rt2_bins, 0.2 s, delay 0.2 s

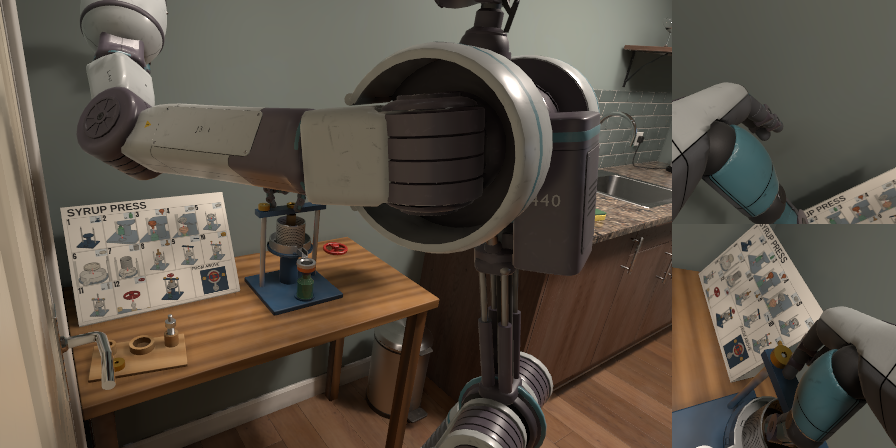R 605 -212 282, 1 -1 -100, 91 41 0, 31, tips 21 23 153, 21 94 155, 9 54 93. L 861 45 619, 0 1 -100, -94 33 1, 119, tips 21 14 152, 30 -130 154, 6 -130 154. Base. Camera -184 685 705, 52 -77 -37, -80 -59 8

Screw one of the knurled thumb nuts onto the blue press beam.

0 128 128 127 128 128 129 183 128 128 128 128 128 128 128 128 128 128 128 128 128 128 128 0 128 128 128 128 128 128 128 128 128 128 128 128
